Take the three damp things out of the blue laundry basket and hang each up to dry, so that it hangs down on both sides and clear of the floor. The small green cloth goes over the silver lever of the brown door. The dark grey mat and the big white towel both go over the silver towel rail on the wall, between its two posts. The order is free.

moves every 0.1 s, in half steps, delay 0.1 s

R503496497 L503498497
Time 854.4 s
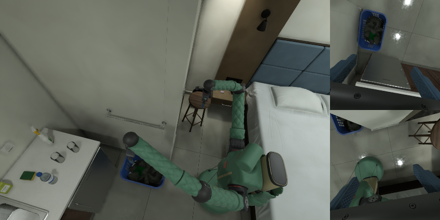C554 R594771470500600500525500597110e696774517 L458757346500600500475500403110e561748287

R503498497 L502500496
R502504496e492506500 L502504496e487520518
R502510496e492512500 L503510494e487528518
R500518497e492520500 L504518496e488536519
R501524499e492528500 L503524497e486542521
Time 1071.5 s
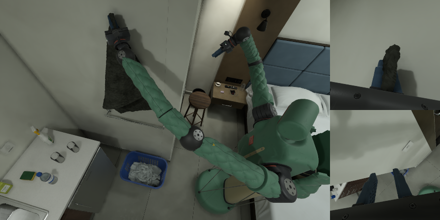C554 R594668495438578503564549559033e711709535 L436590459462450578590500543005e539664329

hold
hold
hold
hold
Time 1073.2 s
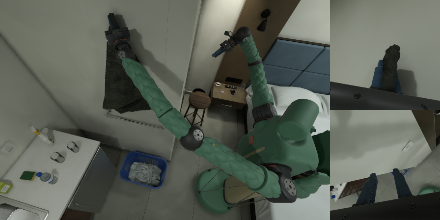C554 R594668495438578503564549559033e711709535 L436590459462450578590500543005e539664329

hold
hold
hold
hold
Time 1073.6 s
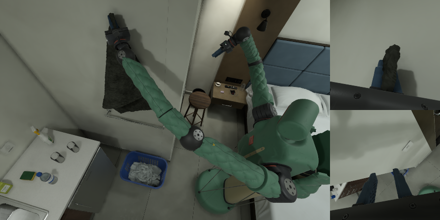C554 R594668495438578503564549559033e711709535 L436590459462450578590500543005e539664329

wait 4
L503518494
L499536496501500499500
L493554498501498499500e493554537
L490562501503496500500e492562538
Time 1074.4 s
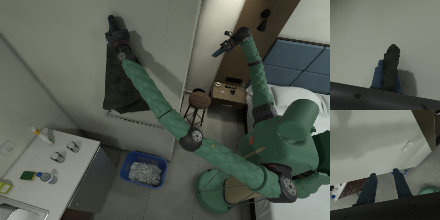C554 R594668495438578503564549559033e711709535 L435595459462450578590500544005e536670327

L487568504503496500500e497560541
L488566505503496500500e501554543
L490562504503496500500e504550543
L491560503501496501500e504548543
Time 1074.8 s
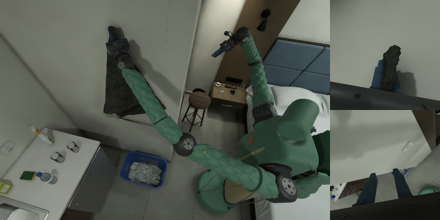C554 R594668495438578503564549559033e711709535 L430609461459450576588500547005e531683328

L493562501500496500500e507548543
L490562501501494499500e510548546
L487566501501492499500e510542548
L487562504501492499500e512540551
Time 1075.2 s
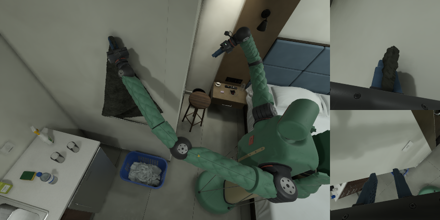C554 R594668495438578503564549559033e711709535 L427623462456451575586499551005e529696329

L486564502501490499500e514546553
L489560502500490500500e514540550
Re496502501 L489562502500490500500e514542547
L489562500500492500500
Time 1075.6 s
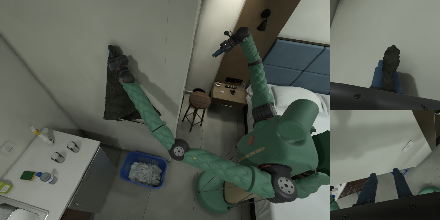C554 R594668495438578503564549559033e711710535 L422637463451451572583500556005e529710332

L490560501501492499500
L489560500501490499500
L489564502500490500500
L487560501499490499500
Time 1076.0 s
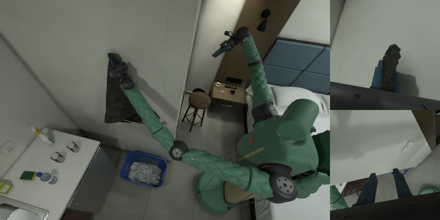C554 R594668495438578503564549559033e711710535 L418651463446452569579500561005e530721337

L492550500500492497500
L496538498501494499500
L501520499
hold
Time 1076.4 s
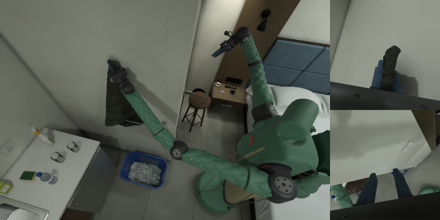C554 R594668495438578503564549559033e711709535 L415662464443453567576499564005e531727339

L510494496500498500500
hold
L510496499
hold
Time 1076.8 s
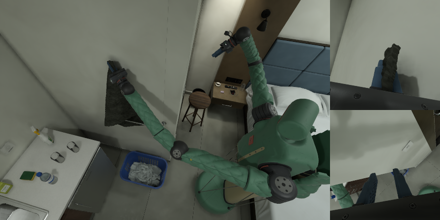C554 R594668495438578503564549559033e711709535 L415662464443453567576500565005e532728340

hold
L509496497
L507496493
hold
